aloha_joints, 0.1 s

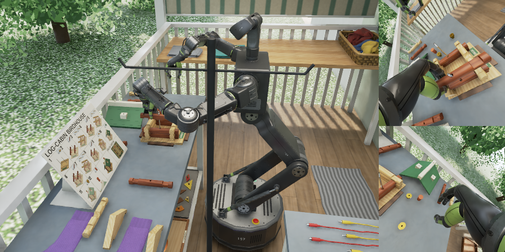R joints 100 45 -80 121 69 -90 74, 460 -128 233, 2 2 -100, 100 3 2, 36, tips 15 21 124, 24 73 125, 6 72 125, -10 40 66, -21 39 60. L joints 77 44 -62 83 102 -87 -51, 509 200 148, 1 11 -99, -2 99 11, 18, tips 15 -31 123, 23 -64 125, 7 -64 125, -10 -43 56, -22 -41 51. Torso joints 383. Base. Camera 59 1535 942, 16 -83 -53, -98 -17 -3
[1.339, 0.770, -1.089, 1.450, 1.779, -1.521, -0.889, 0.19, 0.015, -0.031, 0.123, 0.023, -0.064, 0.125, 0.007, -0.064, 0.125, -0.010, -0.043, 0.056, -0.022, -0.041, 0.051, 1.753, 0.780, -1.397, 2.119, 1.197, -1.565, 1.287, 0.38, 0.015, 0.021, 0.124, 0.024, 0.073, 0.125, 0.006, 0.072, 0.125, -0.010, 0.040, 0.066, -0.021, 0.039, 0.060, 0.383, 0.000, 0.000, 0.000]

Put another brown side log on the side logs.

[1.282, 0.776, -1.095, 1.459, 1.753, -1.476, -0.914, 0.03, 0.018, -0.060, 0.111, 0.021, -0.048, 0.119, 0.006, -0.049, 0.118, -0.010, -0.043, 0.056, -0.021, -0.041, 0.051, 1.753, 0.780, -1.397, 2.119, 1.197, -1.565, 1.287, 0.38, 0.015, 0.021, 0.124, 0.024, 0.073, 0.125, 0.006, 0.073, 0.125, -0.010, 0.041, 0.066, -0.021, 0.039, 0.060, 0.383, 0.000, 0.000, 0.000]
